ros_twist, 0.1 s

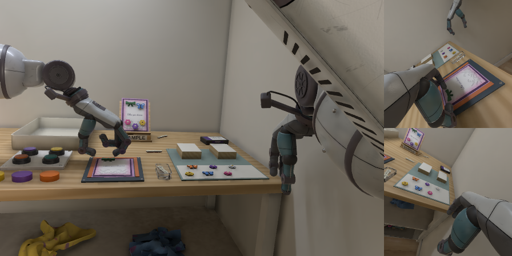R 536 -425 52, 1 0 -100, 99 12 1, 79, tips 22 8 153, 30 108 154, 6 108 154. L 605 60 17, 1 -3 -100, -39 92 -3, 27, tips 24 -26 133, 25 -91 135, 9 -54 92. Base. Camera -132 -341 279, 96 20 -20, 21 -97 7

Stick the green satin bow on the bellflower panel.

right_twist: {linear: {x: 0.000, y: 0.000, z: 0.000}, angular: {x: 0.00, y: 0.00, z: 0.00}}
right_gripper: {position: 0.080}
right_thumb: {thumb_x: 0.000, thumb_y: 0.000, thumb_z: 0.000}
right_index: {index_x: 0.000, index_y: 0.000, index_z: 0.000}
right_middle: {middle_x: 0.000, middle_y: 0.000, middle_z: 0.000}
left_twist: {linear: {x: -0.015, y: 0.018, z: -0.042}, angular: {x: 0.00, y: 0.00, z: 0.00}}
left_gripper: {position: 0.027}
left_thumb: {thumb_x: 0.000, thumb_y: 0.000, thumb_z: 0.000}
left_index: {index_x: 0.000, index_y: 0.000, index_z: 0.000}
left_middle: {middle_x: 0.000, middle_y: 0.000, middle_z: 0.000}
cmd_vel: {linear: {x: 0.000, y: 0.000}, angular: {z: 0.00}}
